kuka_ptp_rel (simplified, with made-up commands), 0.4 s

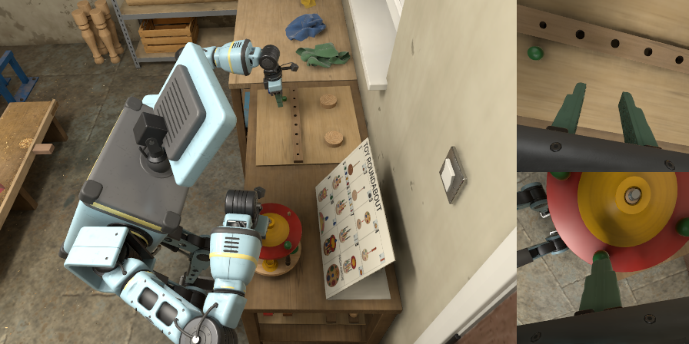R joints 132 35 -77 124 107 -95 6, 385 -100 202, 0 10 -99, 100 -9 -1, 0. L joints 129 100 -91 104 89 -86 13, 393 594 107, 16 1 -99, 14 -99 1, 40. Torso joints 315. Base. Camera 550 -625 1190, -14 61 -78, 99 14 -6

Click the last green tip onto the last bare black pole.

R: PTP_REL {A1 0.08, A2 -0.03, A3 0.05, A4 -0.06, A5 0.08, A6 -0.06, A7 -0.01}
L: PTP_REL {A1 -2.54, A2 -3.03, A3 -2.66, A4 -18.34, A5 1.16, A6 5.32, A7 -8.96}
